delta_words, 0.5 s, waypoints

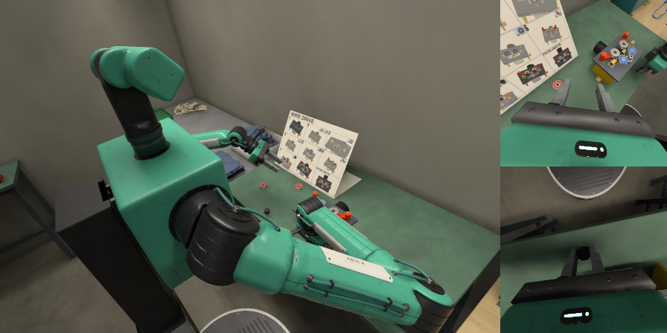R 79 827 621, 0 100 0, -54 0 84, 24. L -3 653 945, 71 66 -24, -33 0 -94, 50. Base. Camera 851, -10 56 82, 98 18 0

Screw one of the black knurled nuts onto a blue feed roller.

R right 1 up 20 away 1 tipaway 0 close 8 L right 0 B500500500
